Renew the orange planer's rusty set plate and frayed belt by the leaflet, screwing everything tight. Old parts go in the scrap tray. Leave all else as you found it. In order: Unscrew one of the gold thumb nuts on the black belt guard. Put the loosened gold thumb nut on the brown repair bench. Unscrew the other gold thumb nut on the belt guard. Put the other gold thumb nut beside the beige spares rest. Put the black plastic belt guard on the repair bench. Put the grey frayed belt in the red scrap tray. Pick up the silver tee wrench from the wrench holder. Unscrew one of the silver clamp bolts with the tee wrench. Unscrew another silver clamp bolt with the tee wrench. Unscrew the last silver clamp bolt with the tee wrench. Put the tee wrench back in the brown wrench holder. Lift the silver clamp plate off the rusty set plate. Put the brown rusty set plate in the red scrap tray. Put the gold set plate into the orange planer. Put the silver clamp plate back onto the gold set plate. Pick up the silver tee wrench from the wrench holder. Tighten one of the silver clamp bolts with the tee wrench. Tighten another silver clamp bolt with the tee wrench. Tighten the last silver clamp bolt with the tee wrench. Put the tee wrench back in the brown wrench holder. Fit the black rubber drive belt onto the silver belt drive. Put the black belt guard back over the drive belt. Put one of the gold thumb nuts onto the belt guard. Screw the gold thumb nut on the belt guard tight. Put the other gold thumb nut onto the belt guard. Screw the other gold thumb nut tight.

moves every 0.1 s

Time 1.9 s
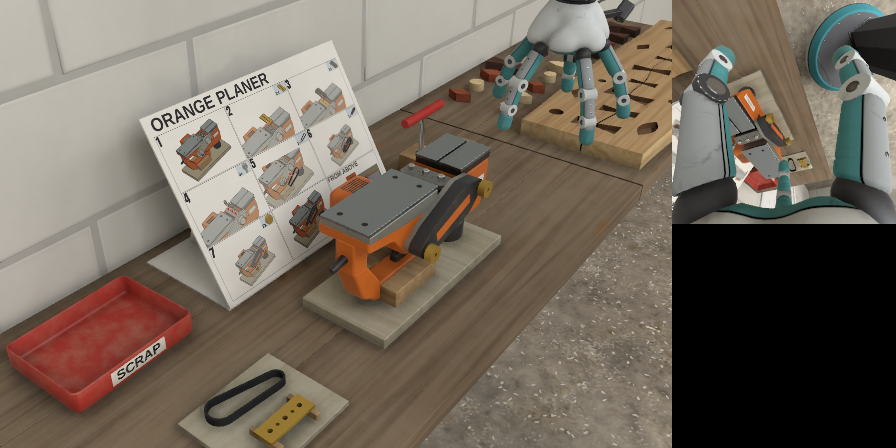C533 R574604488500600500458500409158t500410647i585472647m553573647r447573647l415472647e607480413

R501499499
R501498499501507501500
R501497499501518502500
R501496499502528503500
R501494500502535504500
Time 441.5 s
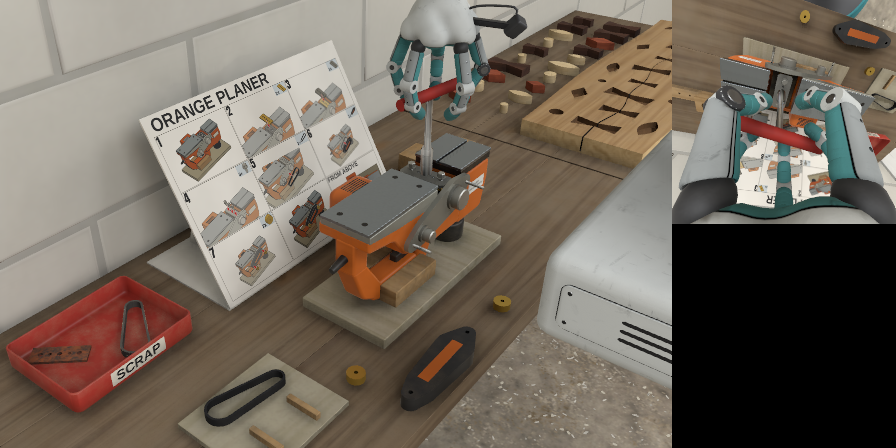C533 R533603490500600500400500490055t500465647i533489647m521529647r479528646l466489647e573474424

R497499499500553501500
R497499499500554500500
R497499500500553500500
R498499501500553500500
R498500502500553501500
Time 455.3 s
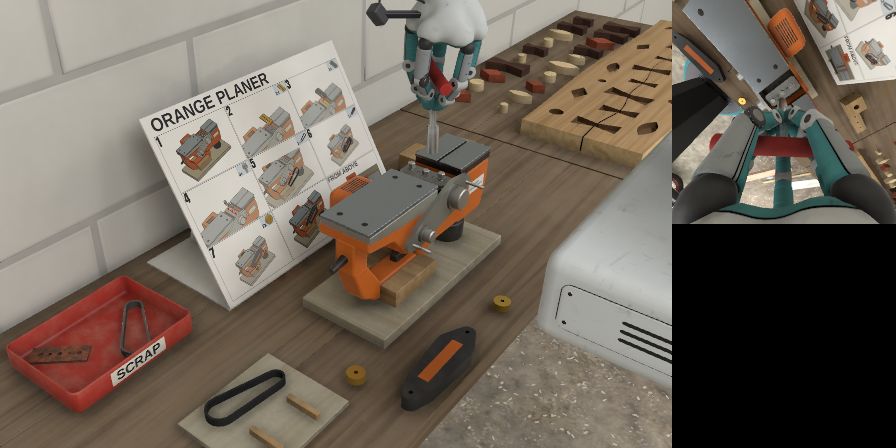C533 R533602492491600504556502583004t500489647i509498647m503508648r493507646l490496647e576473422

R503498497505448495500l528509478
R503498497504448495500
R503498497503447495500
R503498498502447495500
R503498498502448494500
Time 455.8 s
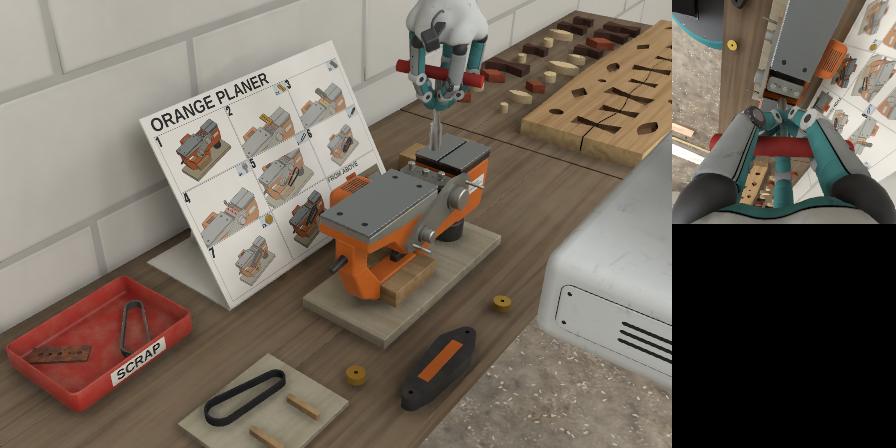C533 R534602491496600505472494596003t500489647i509498647m503508648r493507646l490496647e575472422

R503498498502447494500
R503498497501447495500i471510476r515481483l527509479
R503498497500447495500
R503498497500447494500m483470473l527510479
R503498498500447494500
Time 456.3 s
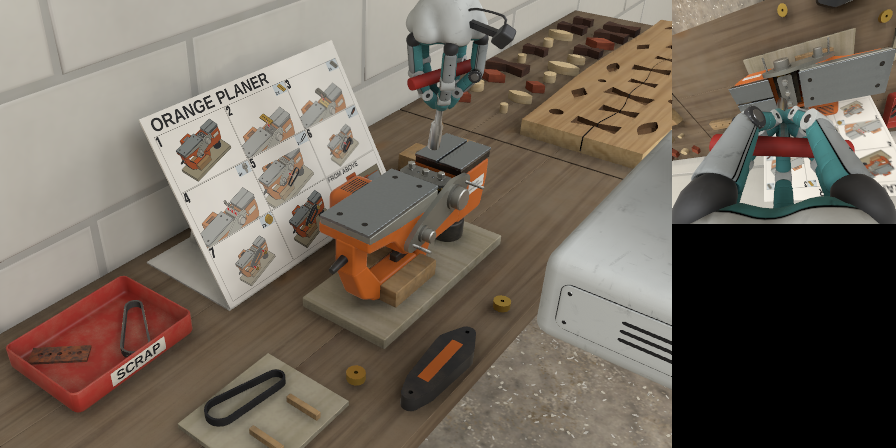C533 R535601490502600506402501520003t500489647i509497647m504508648r493507646l490496647e575472421

R503498498499448494500
R503498497498448494500
R503498497498447494500
R503498498497447494500
R503498498497449493500i470509475m483470472l527511478
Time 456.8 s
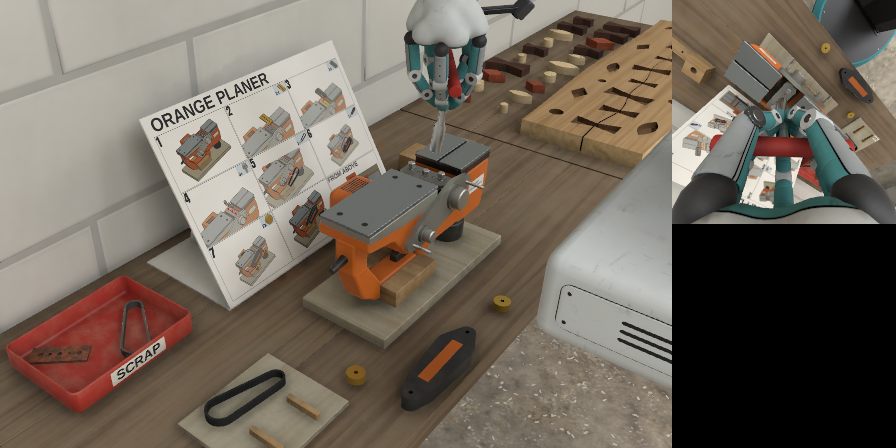C533 R536601489507600507429510430003t500490647i509497647m504508648r493507646l490496647e574472420

R503499498497458494500
R502499498498470496500
R502498499499484499500
R501498499500494500500
hold
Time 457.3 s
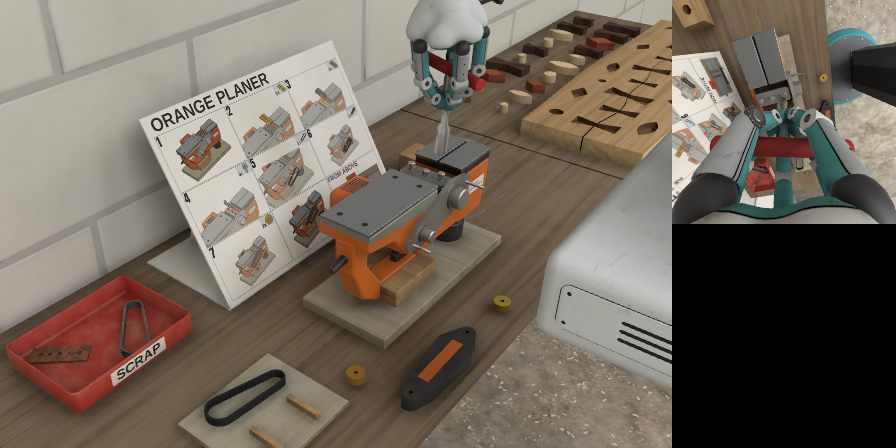C533 R537601488510599508469510405003t500490647i509497647m504508648r494507646l490496647e574472420

hold
R502505500499499500500
R502511499499498499500t499524483i471509476m483469472l526512479
R502515499499497498500
R501515499499497498500
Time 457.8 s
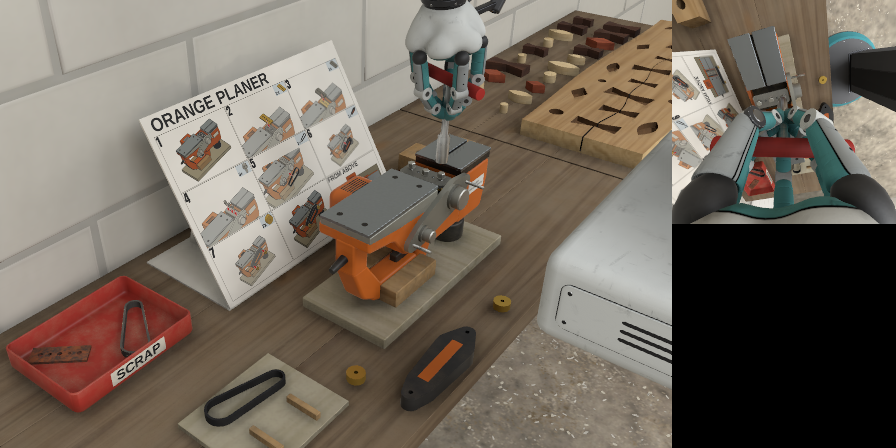C533 R537605488511599507472510404003t500490647i509497647m504508648r494507646l490497647e572473422

R501512499
R501507500500499500500
R502505499
R502504499
R501502499
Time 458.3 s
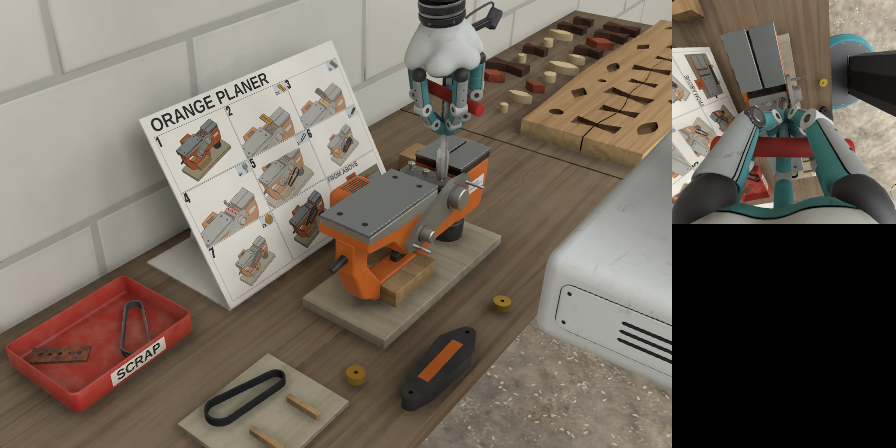C533 R537610488512599506474509404003t500490647i509497647m504508648r494507646l490497647e570475425

R501500500
Rt499524483m484469472r515482484
hold
R501499500500503500500
R501499500500518500500
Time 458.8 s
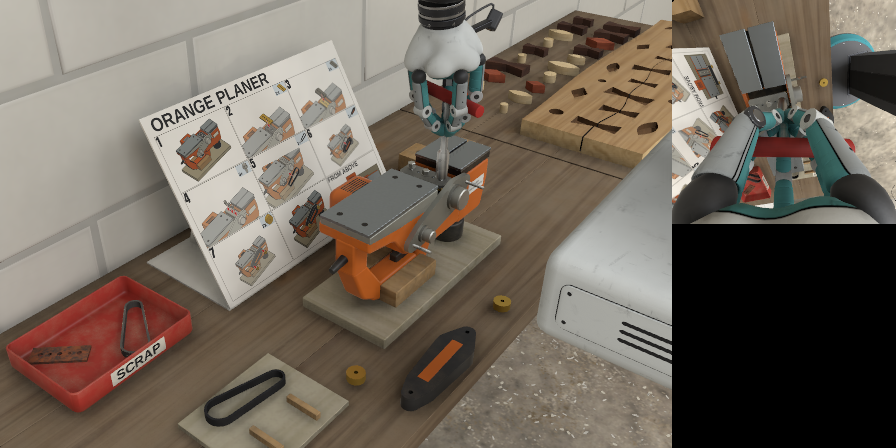C533 R537610488512599506473509404003t500490647i509497647m504508648r494507646l490497647e570475426

R501498500500535500500
R501498500500547500500
R500498500500553500500
R501498500500555500500
R502499500500555500500t499524482i470508476m484468471l526512479
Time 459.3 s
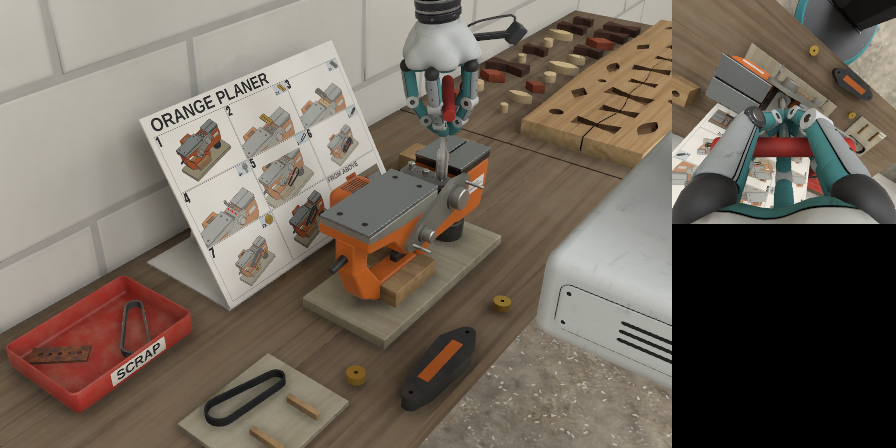C533 R537610488513599495411509456003t500490647i509497647m504508648r494508646l490497647e569477429

R502499500500555500500
R501499501500555500500
R501499500500555500500
R502499500499555500500
R502499500499555500500t499524483i471509476r514481484
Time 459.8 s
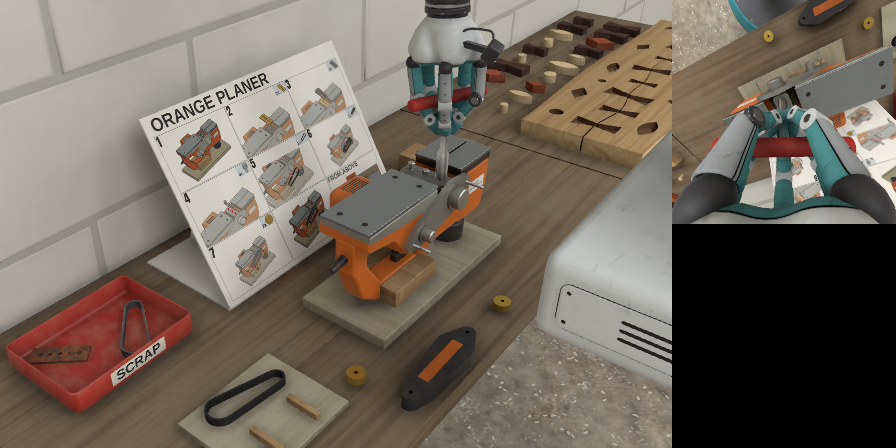C533 R537610488502599487416509553003t500490646i509497647m504507648r494508646l490497647e571478432

R502499499500555500500
R502498499500555500500
R502498499500555500500
R502499499499555500500t499524483
R501499499500555500500t499524483r513481484
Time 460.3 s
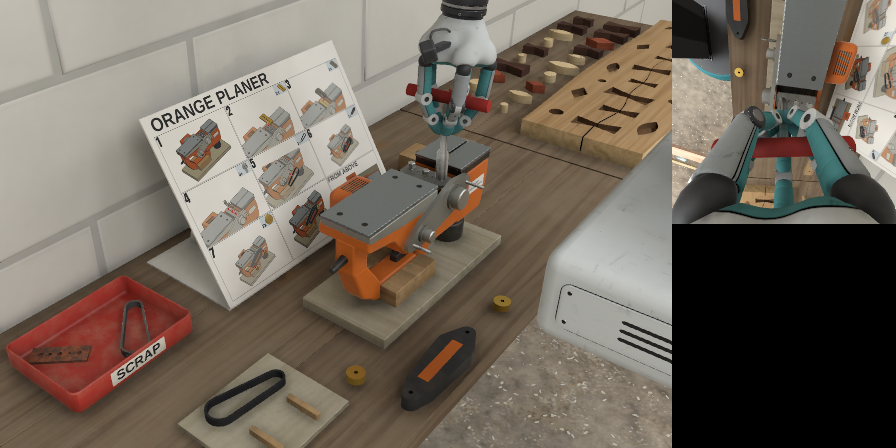C533 R537610488490599491501509600003t500490647i509497647m504507648r494508646l490497647e574476430

R501499499500553500500t499524482
R501499498500551500500t499524482l526511479
R501498499500549501500t499524482
R501499499500547501500t499524482
R501499499500545500500t499524482
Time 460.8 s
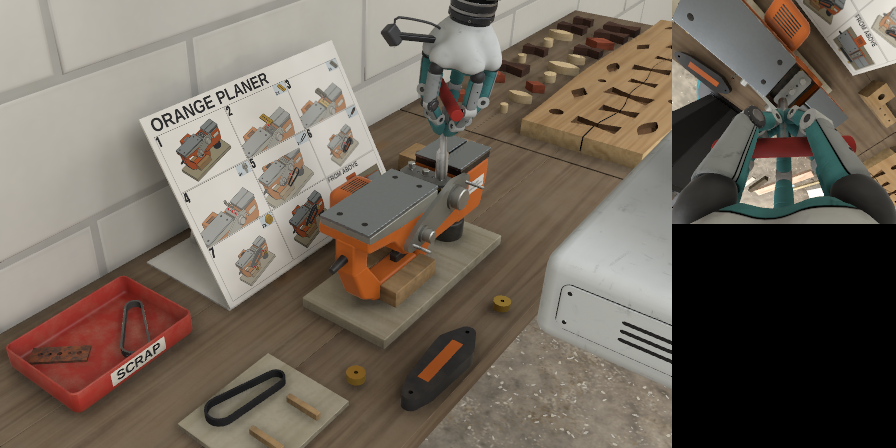C533 R537611488487599503581509558003t500490646i509497647m505507648r494508646l490497646e576473425

R501498499500543500500t499524482m483468470
R500499499500541501500t499524482
R500499498500540501500t499524482l526510479
R501498499500540500500t499524482
R501498499500540500500t499524482
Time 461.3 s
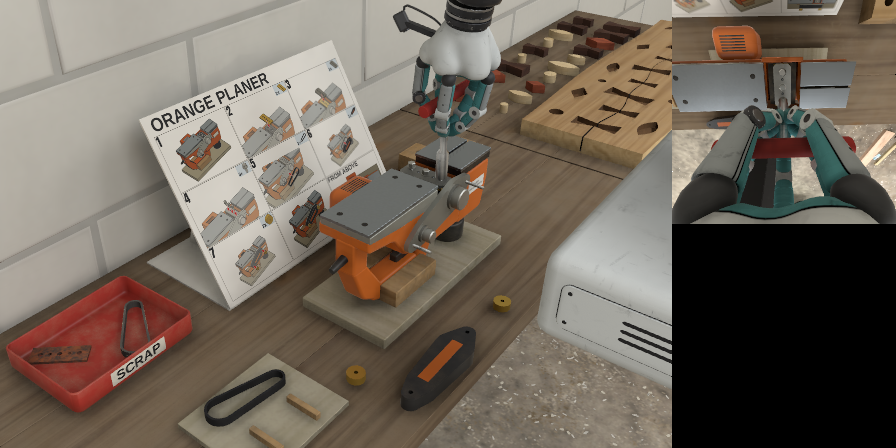C533 R537611488492599511599509486003t500490646i509497647m504507648r494508646l490497646e576473422

R500499499500540501500t499524482i471510476
R500499499500540501500t499524482
R500498500500529500500t499524482
Rt499524483l526510480
R501499500t499524483
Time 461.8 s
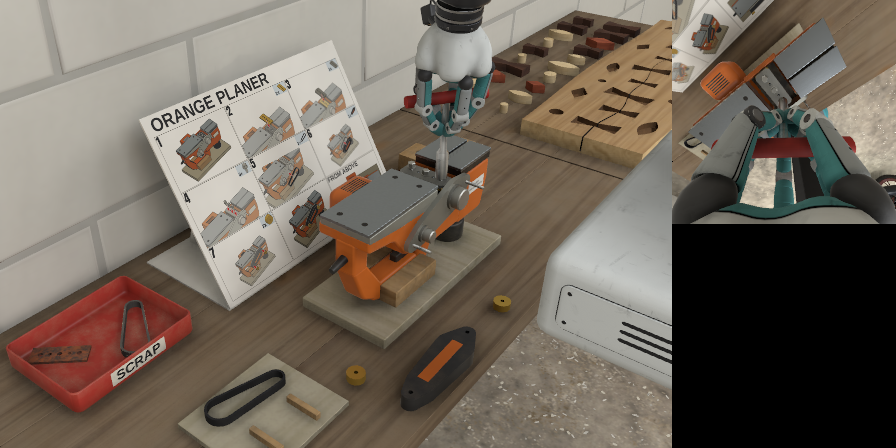C533 R537611488499599513577509436003t500490646i509497647m504507648r494508646l490497646e574473422

Rt498524483
Rt499522484i474509479m483472473r511483486l524509482
Rt499511494i487504492m492485490r505492495l512504493
Rt500499500i500499500m500499500r501500500l500501500
R501498499i501500500m501500500r500501500l499500500
hold
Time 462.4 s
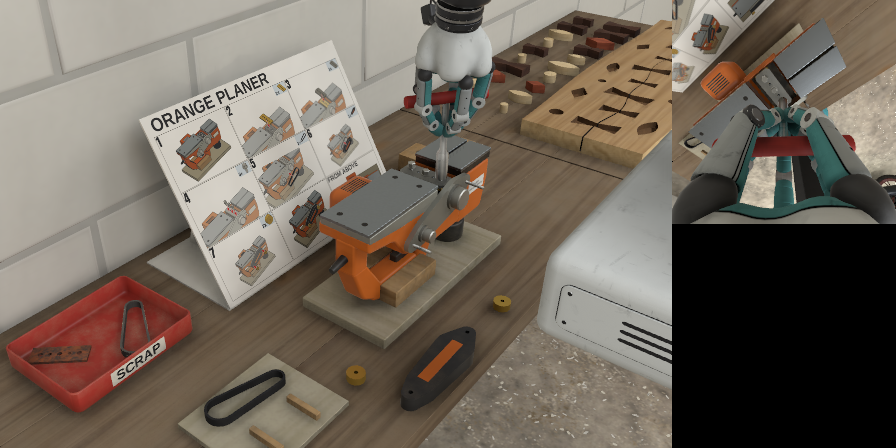C533 R537610488499599513577509437006t500488647i511496648m505509649r493509647l489497647e574473422

Rt500500499i500500499m500500499r500500499l500500499
Rt500499499i501500499m501501499r499501499l499500499
Rt500495499i505498499m503504498r497504499l495498499
Rt500490499i508498499m507509497r494508499l491497499
Rt500489500i510497500m508510499r493509501l490496500
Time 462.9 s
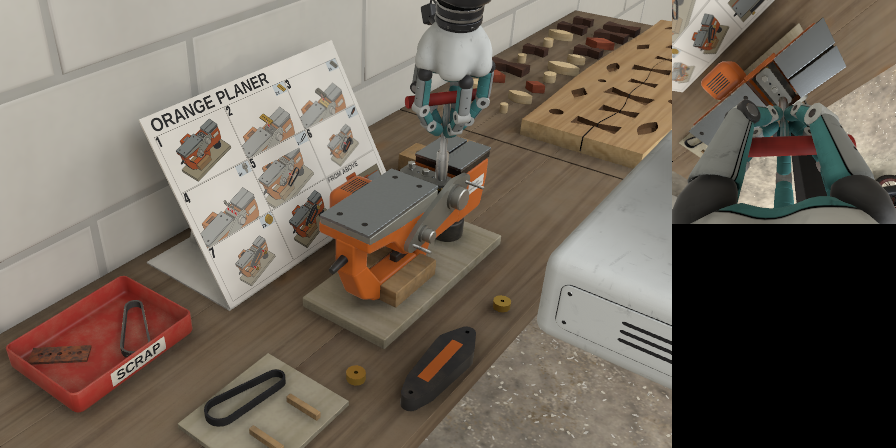C533 R537610488499599513577509437013t500484646i514495647m507511647r491512646l485496646e574473422

Rt500489500i511497500m508510500r493510501l489496500
Rt500490501i511496500m507509501r493509501l489496501
Rt500489501i512496500m507509501r493509501l489496501
Ri510497500r495507500
Rt500496500i506498500
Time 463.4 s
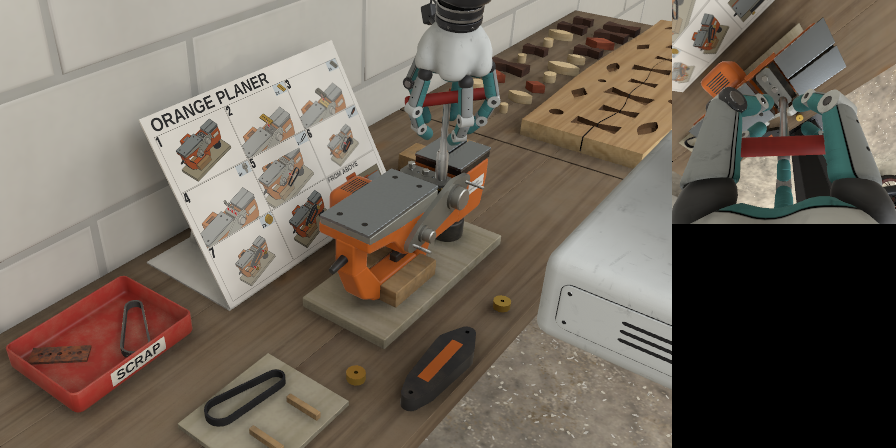C533 R537610488499599513577509437051t500466647i531490647m519527647r480526647l468490647e574473422

Rm502502500
hold
R501498500
R501497500
R502496499
R502495499500501500500
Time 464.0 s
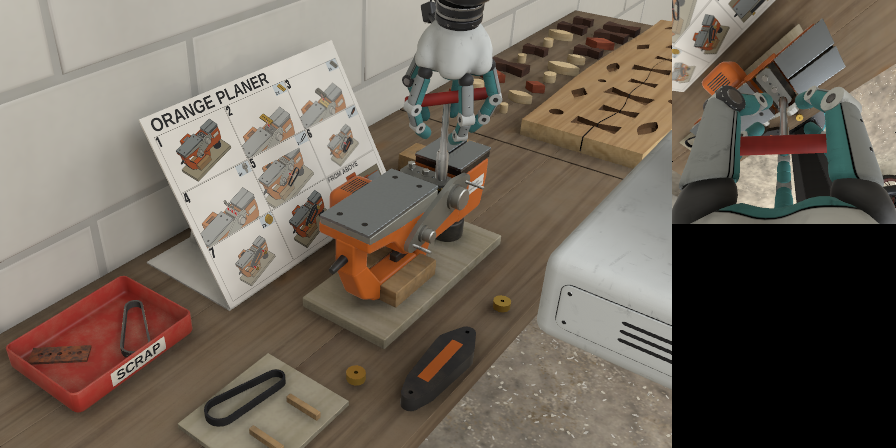C533 R537609488499599513577509437055t500465647i534489647m521528647r479528646l467489647e574472421

R501494499
R501494499
R501493498
R501493498
R501492499
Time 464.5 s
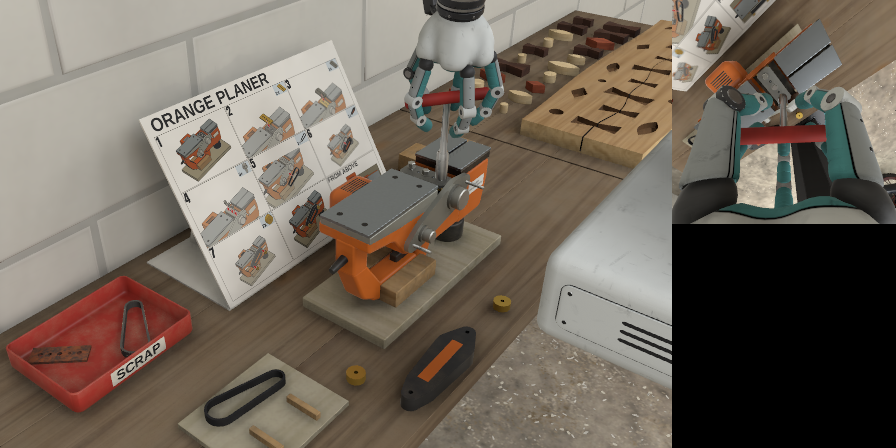C533 R537606487499599513576509436055t500465647i534489647m521528647r479528646l467489647e576471419

R501490499
R500486499
R500482498
R501475497
R501470496500499500500
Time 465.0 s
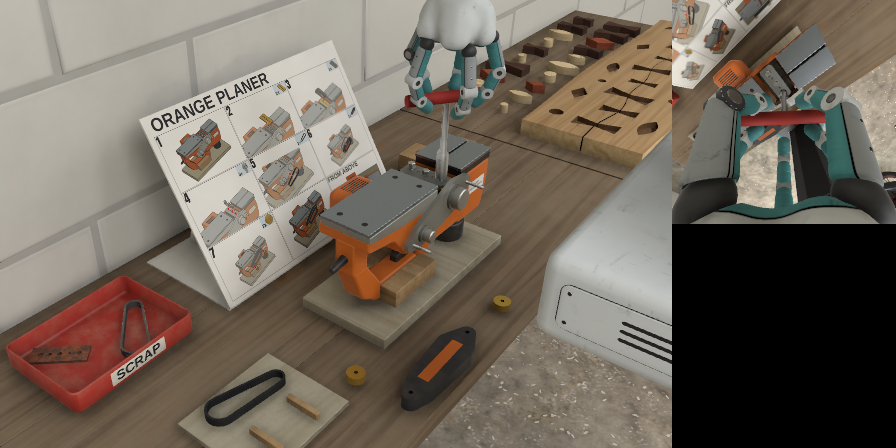C533 R537598487499599513576509436055t500465647i534489647m521529647r479528646l467489647e579469413

R501475497500492499500
R501486499500483498500
R501495501499470496500
R501499501499457494500
R501500501499451494500
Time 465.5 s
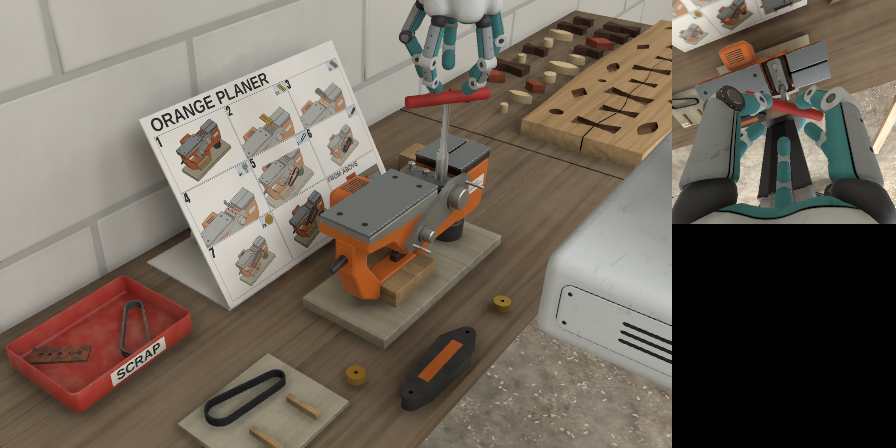C533 R537591486499599513596504474055t500465647i534489647m521528647r479528646l467489647e581468410

R501500501499449494500
R501500502499449494500
R501500502499449495500
R501499501499449495500
R501499501500449495500
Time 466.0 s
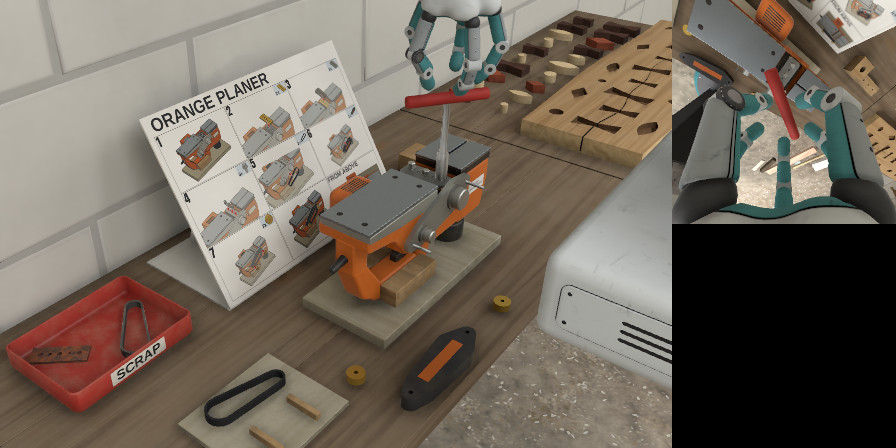C533 R537591487499600510578495563055t500465647i534489647m521528647r479528646l467489647e581468411

R501500501500449495500
R501500501499450495500
R501500501499450495500
R501499502499449496500
R501499502499449496500
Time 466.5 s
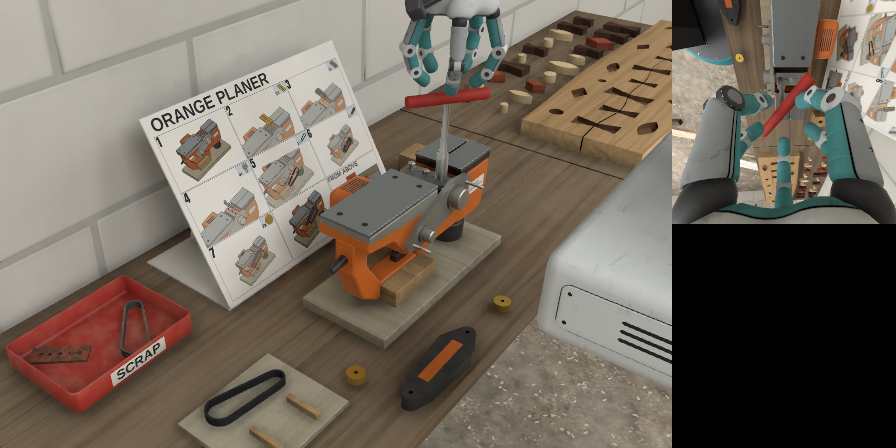C533 R536591488499600508495492600055t500465647i534489647m521528647r479528646l467489647e580469413

R501500501499449496500
R501500501499449496500
R501499501499449497500
R501499501499449497500
R501500501499449497500
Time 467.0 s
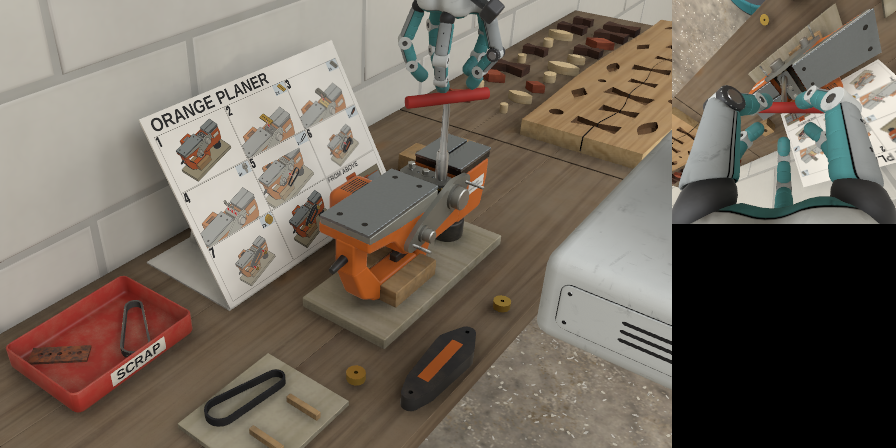C533 R537591488500600506416497554055t500465647i534489647m521528647r479528646l467489647e579469414

R501500501499449498500
R501500501499449498500
R501499501500449498500
R501499501500449498500
R501499501499449498500
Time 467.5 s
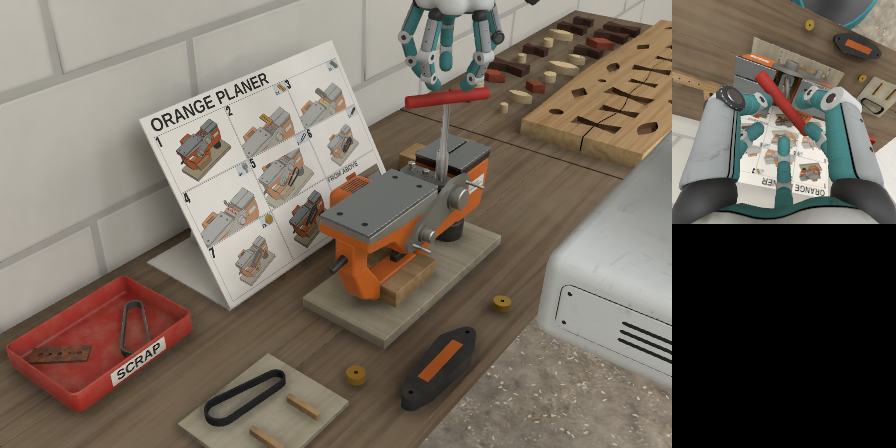C533 R536592489499600504407501463055t500465647i534489647m521528647r479528646l467489647e579470416

R501500501499449498500
R501500502499449499500
R501500501499449499500
R501500501499449499500
R501499501499448500500
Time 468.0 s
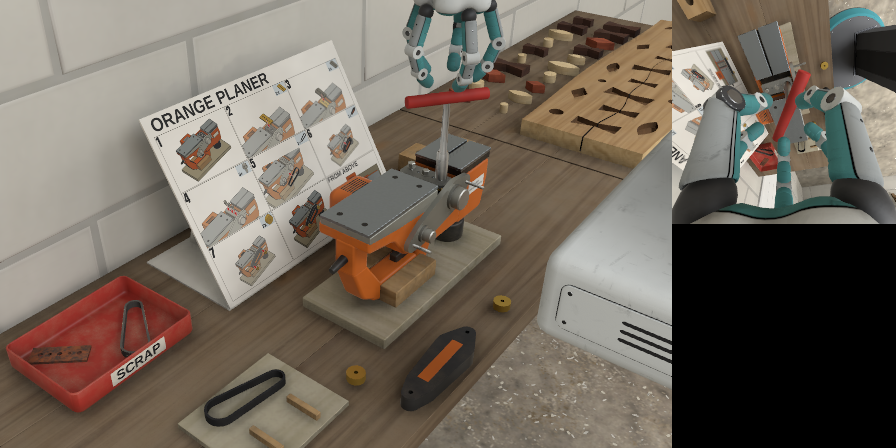C533 R536592490500600501475501403055t500465647i534489647m521528647r479528646l467489647e578470417

R501501501499453500500
R501508500500472500500
R501516500
R501523499500499500500
R501524500
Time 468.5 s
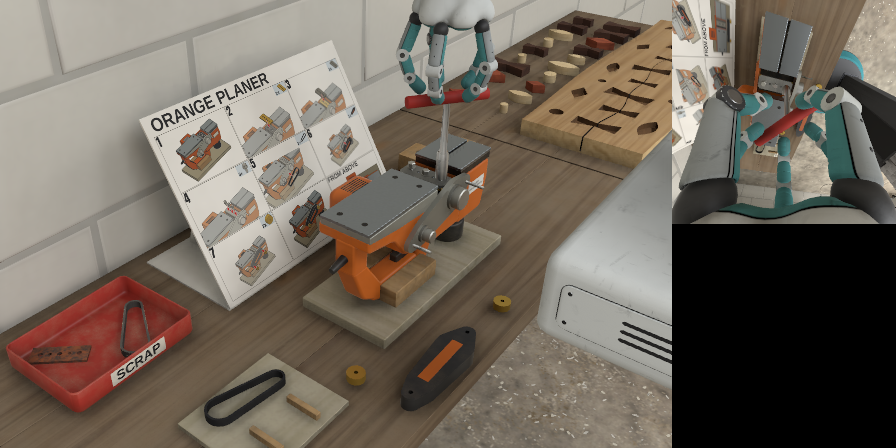C533 R536598490500600500519500402055t500465647i534489647m521528647r479528646l467489647e576472421

R501515500
R502505499
hold
R501499499
hold
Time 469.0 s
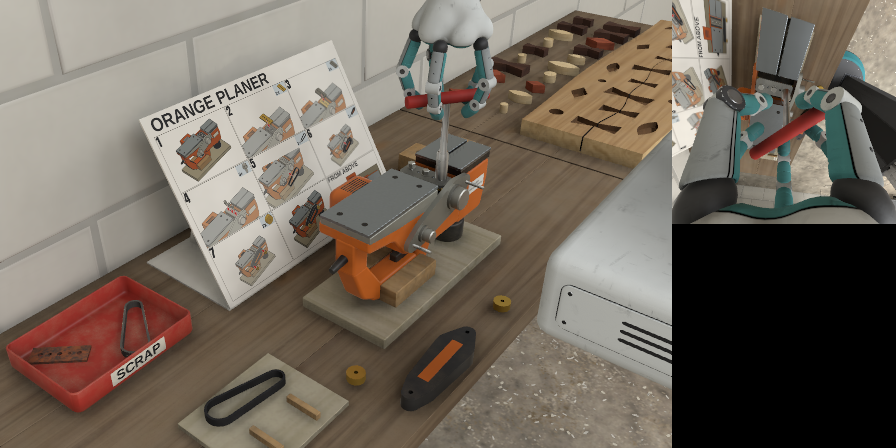C533 R536603490500600500519500402055t500465647i534489647m521528647r479528646l467489647e575473423

R501499500500512500500
R504499500500530500500
R505499499500544500500
R505499498500551500500
R505499497500554500500
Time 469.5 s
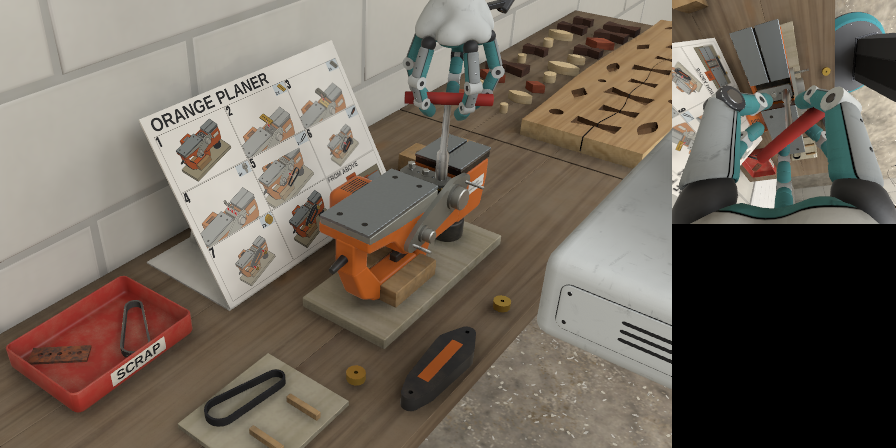C533 R538603490500600500462500407055t500465647i533489646m521528647r479528646l467489647e575473423

R504499497500554500500
R503499497500554500500
R503499496500553500500
R503500496500552500500
R502500495500552500500
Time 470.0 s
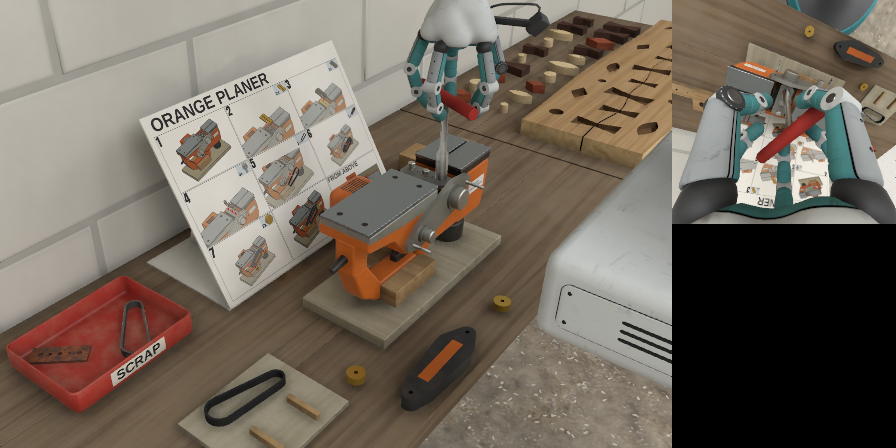C533 R539603489500600500402500480055t500465647i533489646m521528647r479528646l467489647e576472422

R501499495500552500500
R500499496500552501500
R499499496500552501500
R499499496500552500500
R498499497500552500500
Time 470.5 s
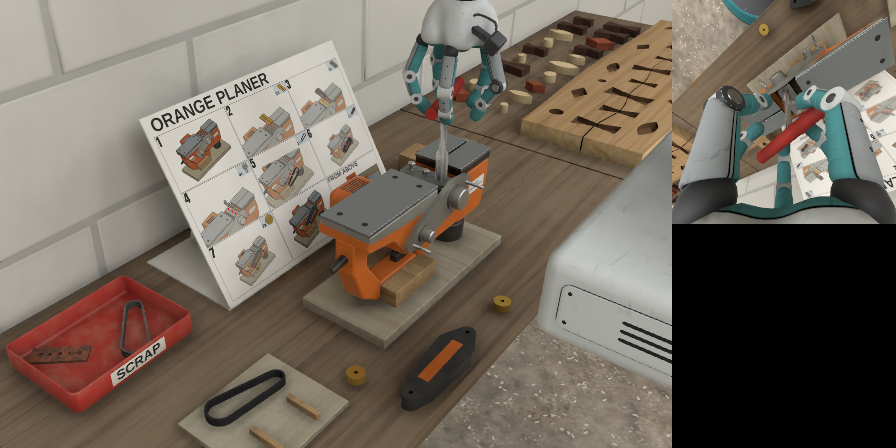C533 R538603486500600500428500569055t500465647i533489646m521528647r479529646l467489647e576472421

R498500498500552500500
R497500498500552500500
R497499499500552501500
R497499500500552501500
R498499500500552500500
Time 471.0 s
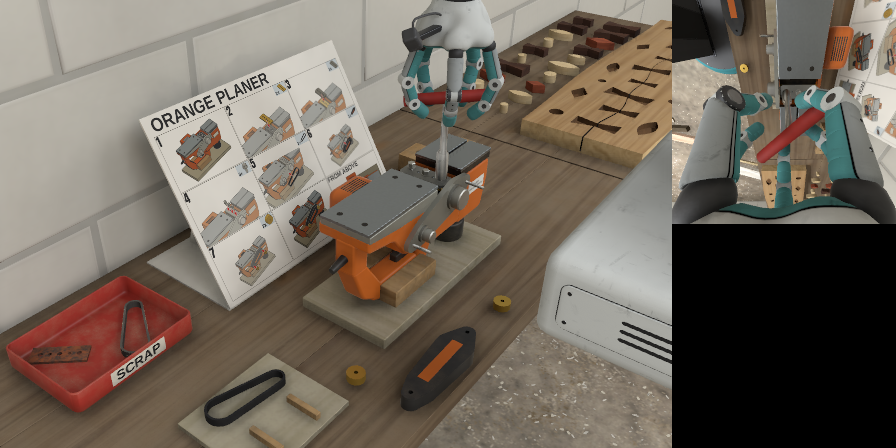C533 R536603486500600500516500599055t500465647i533489646m521528647r479529646l467489647e576472421

R498500501500552500500
R497499502500552501500
R498499503500552501500
R499499503500552500500
R500499503500553500500
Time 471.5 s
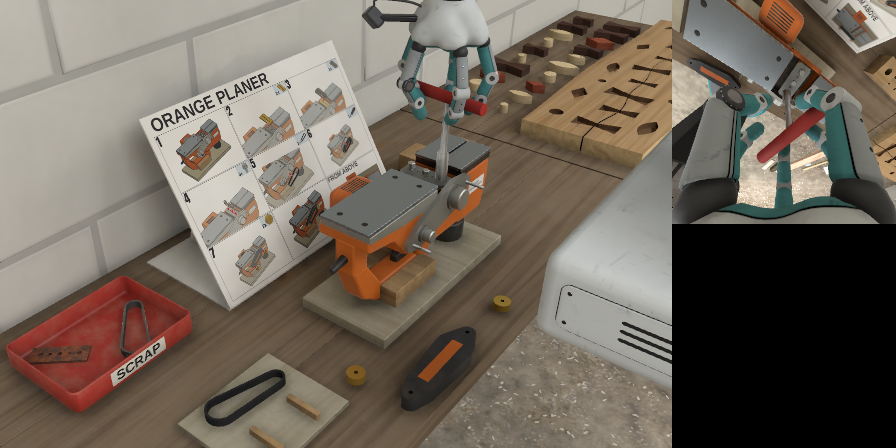C533 R535603487500600500585500552055t500465647i533489647m521528647r479529646l467489647e575473422

R500499503500554500500
R501500503500554500500
R502500504500554500500
R503499503500552501500
R503499502500549501500
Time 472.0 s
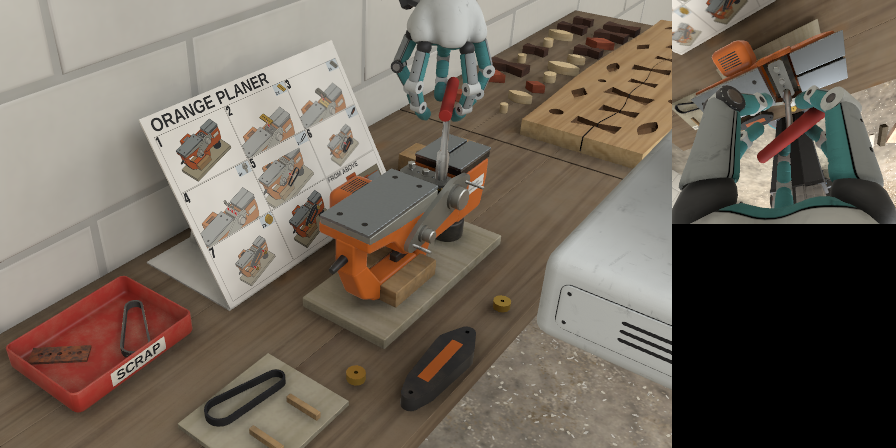C533 R535603489500600500586500449055t500465647i533489647m521528647r479529646l467489647e574473423

R503499501500535500500
hold
R501499500500503500500
hold
hold
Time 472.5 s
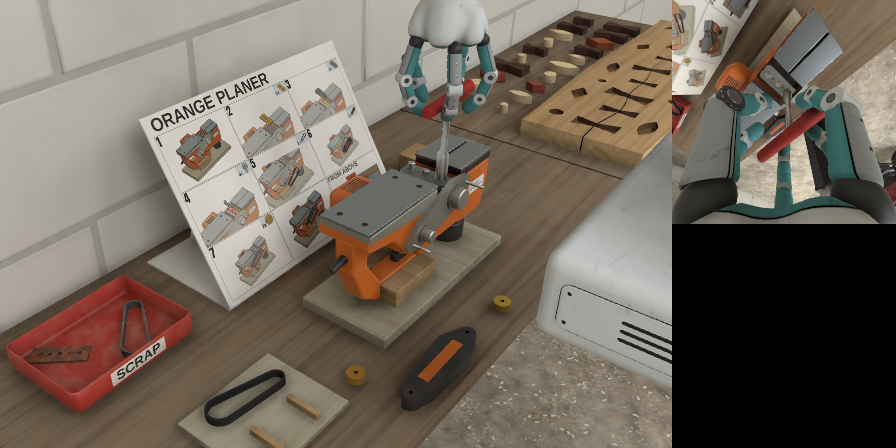C533 R535603490500600500566500425055t500465647i533489647m521528647r479529646l467489647e574473423

R502497499
R502481499
R502467500500498500500
R501471499500489500500
R501486499500478500500
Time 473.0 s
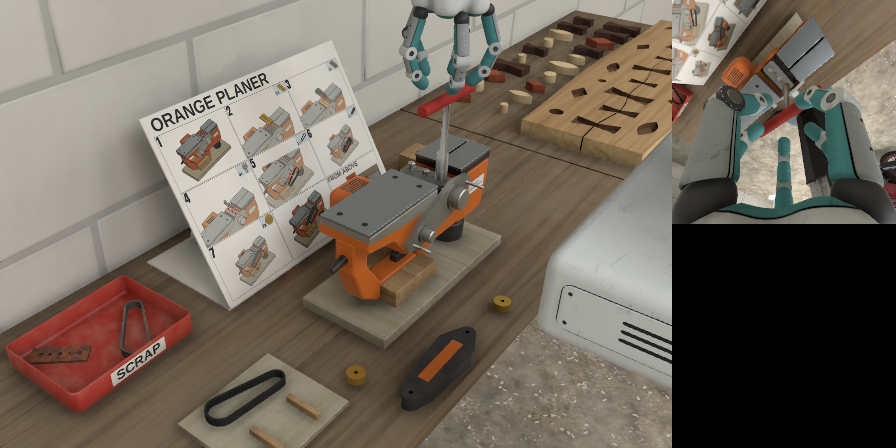C533 R535593490500600500571500429055t500465647i534489647m521528647r479529646l467489647e577471418

R501496500500464500500
R502499500500453500500
R502500499500448500500
R502499498500446500500
R502499498500446500500
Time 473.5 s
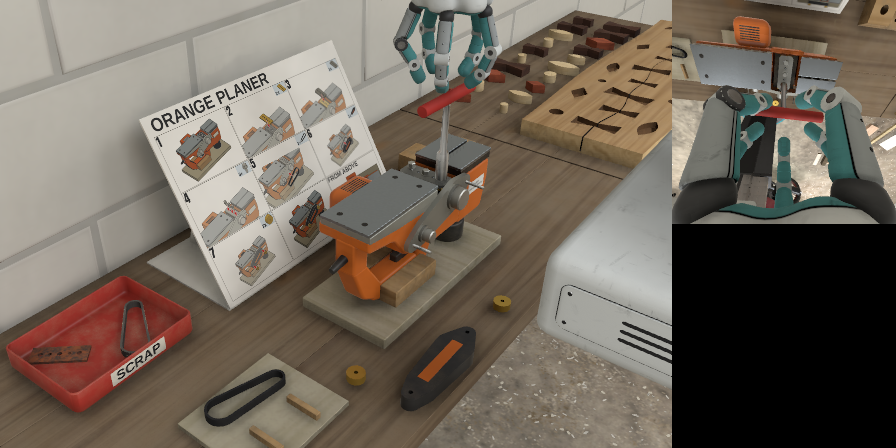C533 R536592489500600500599500515055t500465647i534489647m521528647r479529646l467489647e578471418

R502499498500447500500
R502499499500447500500
R502499499500447500500
R503500499500446500500
R503500499500446501500
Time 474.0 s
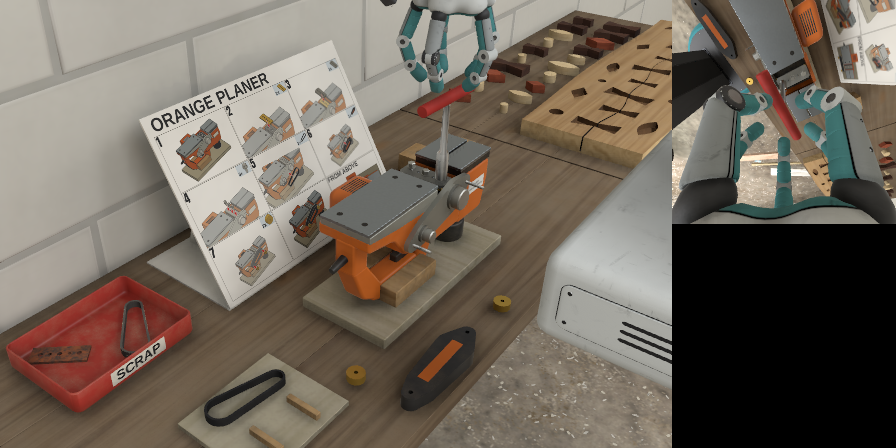C533 R536592489500600500542500591055t500465647i534489647m521528647r479529646l467489647e578470417

R502499499500447501500
R502499498500447500500
R502499498500447500500
R502500498500447500500
R502500499500446500500
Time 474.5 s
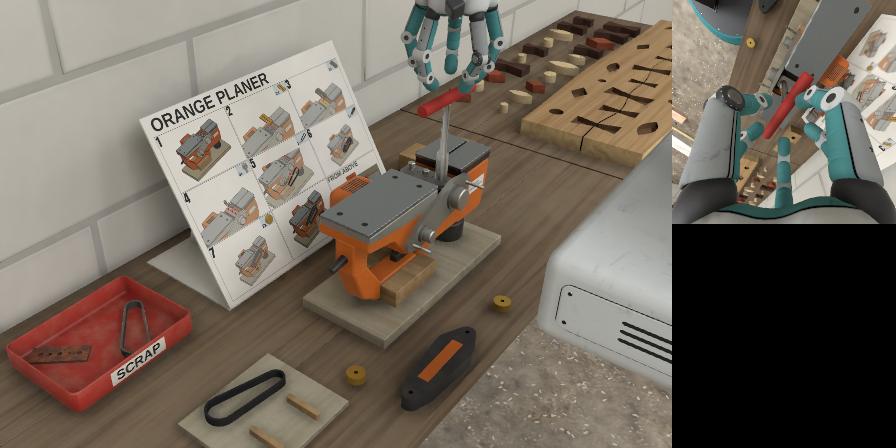C533 R537592488500600500447500585055t500465647i534489647m521528647r479529646l467489647e579470417

R502499499500446500500
R502499499500447500500
R503499498501447500500
R503500498501447500500
R502499498500446500500
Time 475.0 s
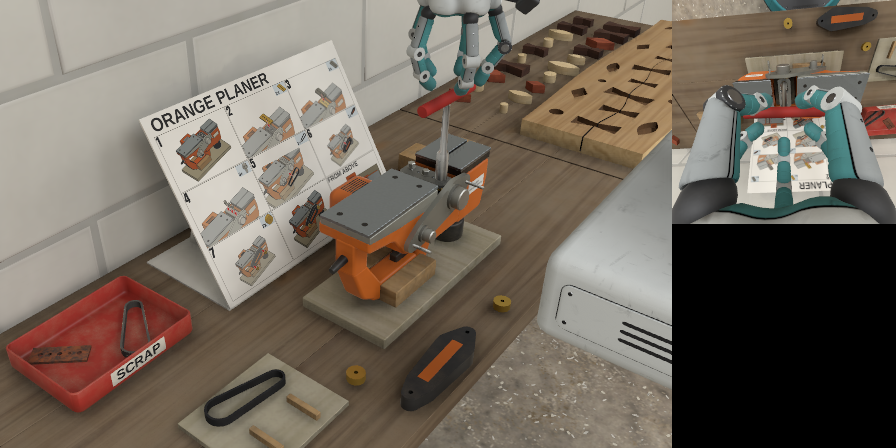C533 R538592488500600500400500503055t500465647i534489647m521528647r479529646l467489647e579470416

R502499499500446500500
R502499499500447500500
R502499499500447500500
R502499499500447500500
R502499499501447500500
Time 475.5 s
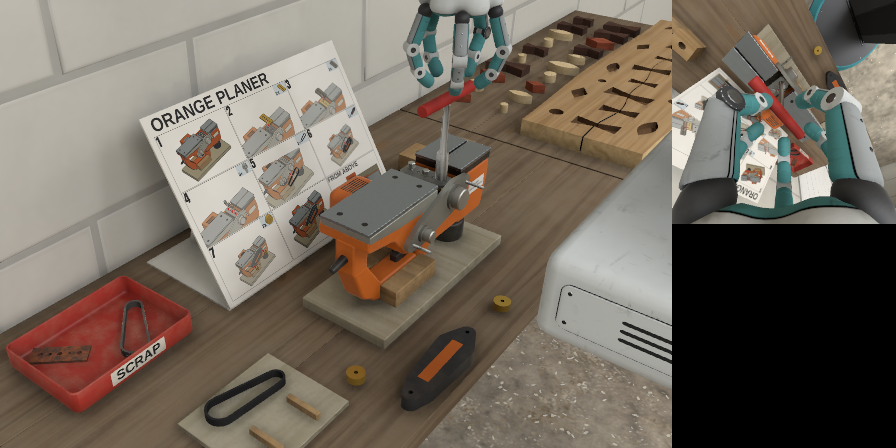C533 R538592487500600500443500418055t500465647i534489647m521528647r479529646l467489647e579470416

R502499498501446500500
R502499498500446500500
R502500498500447500500
R502503499500457500500
R502510499500477500500
